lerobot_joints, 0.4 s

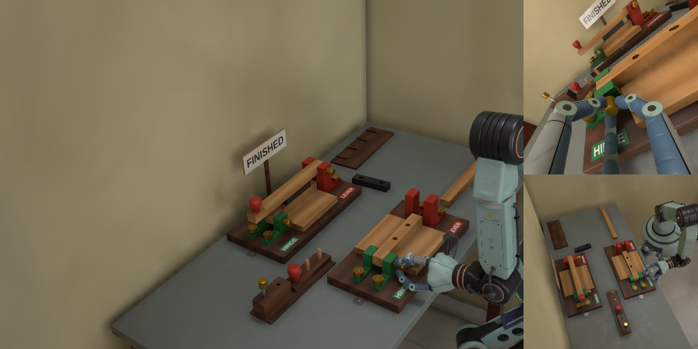R joints -50 36 138 -95 84 -23, 355 107 68, 79 -56 -24, -41 -19 -89, 15, tips 0 -15 146, 13 8 146, -13 8 146. Torso joints 181. Base. Camera 517 1391 1150, 11 -85 -52, -99 -7 -9
{"j1.pos": -49.9, "j2.pos": 35.8, "j3.pos": 138.1, "j4.pos": -95.3, "j5.pos": 84.2, "j6.pos": -22.7, "grip.pos": 10, "thumb_x.pos": 0.0, "thumb_y.pos": -15.3, "thumb_z.pos": 145.7, "index_x.pos": 13.3, "index_y.pos": 7.8, "index_z.pos": 146.0, "middle_x.pos": -13.5, "middle_y.pos": 7.5, "middle_z.pos": 146.0, "t1.pos": 181.0, "forward.pos": 0.0, "left.pos": 0.0, "turn_left.pos": 0.0}

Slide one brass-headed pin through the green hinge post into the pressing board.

{"j1.pos": -48.7, "j2.pos": 35.7, "j3.pos": 138.1, "j4.pos": -96.5, "j5.pos": 84.1, "j6.pos": -22.8, "grip.pos": 7, "thumb_x.pos": 0.0, "thumb_y.pos": 2.4, "thumb_z.pos": 135.6, "index_x.pos": -10.7, "index_y.pos": -4.6, "index_z.pos": 129.0, "middle_x.pos": 10.4, "middle_y.pos": -6.3, "middle_z.pos": 127.6, "t1.pos": 181.0, "forward.pos": 0.0, "left.pos": 0.0, "turn_left.pos": 0.0}
